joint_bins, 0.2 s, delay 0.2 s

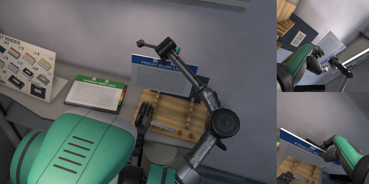R joints 116 34 -87 86 73 -84 55, 586 -119 1261, 9 -4 -100, 99 -6 9, 0, tips 15 40 124, 26 52 125, 8 54 124, -10 42 57, -22 41 51. L joints 56 4 -108 71 -77 -99 -71, 455 -68 1064, 17 -12 98, -98 -5 17, 42, tips 15 -18 124, 21 -75 125, 4 -75 125, -13 -76 121, -27 -77 109. Torso joints 318. Base. Camera -248 -171 2050, 62 12 -77, 25 -97 5

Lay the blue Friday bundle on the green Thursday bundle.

138 120 130 130 144 110 135 0 128 128 128 128 128 128 128 128 128 128 128 128 128 128 128 129 128 128 129 128 128 128 111 128 128 128 128 128 128 128 128 128 128 128 128 128 128 128 127 128 128 128
